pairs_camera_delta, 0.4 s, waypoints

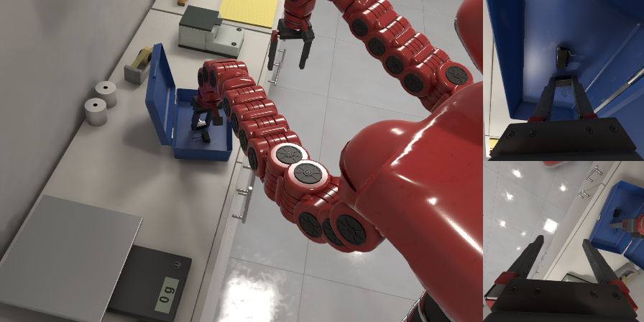R 124 -266 1471, -11 67 74, -97 8 -22, 80. L -121 -107 1568, -22 45 86, -90 25 -36, 31. Camera 1119, 11 -67 -74

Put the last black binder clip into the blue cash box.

R: position x=+0 y=+0 z=+0 | L: position x=+1 y=+0 z=+0 rotation rx=-0.1 ry=+0.3 rz=+0.4 grip=+15
